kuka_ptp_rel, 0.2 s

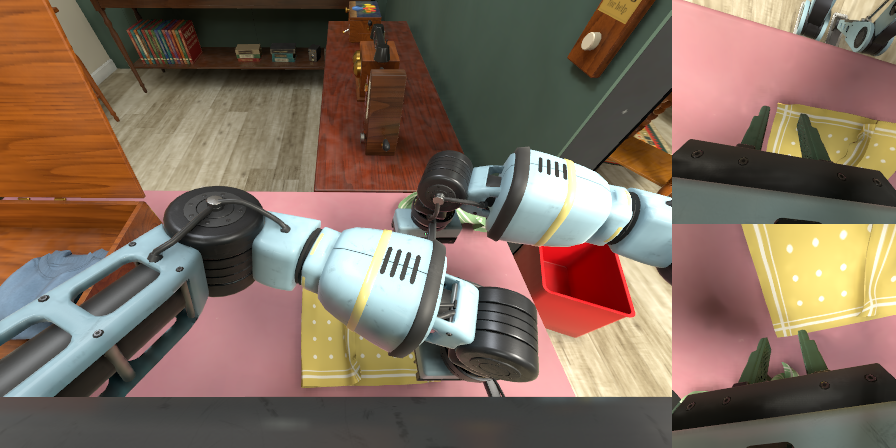R joints 99 37 -88 101 -104 83 64, 490 -162 40, 0 2 -100, -1 100 2, 38. L joints 100 -16 -100 94 75 -85 -67, 268 -165 40, 0 -1 -100, -1 100 -1, 38. Torso joints 416. Base. Head 0 52. Camera 184 0 536, 62 0 -79, 0 -100 0

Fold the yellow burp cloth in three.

R: PTP_REL {A1 -0.96, A2 -0.11, A3 -0.44, A4 -0.47, A5 -0.93, A6 -0.93, A7 0.11}
L: PTP_REL {A1 -0.92, A2 0.23, A3 -1.18, A4 -0.18, A5 -0.98, A6 0.87, A7 0.00}
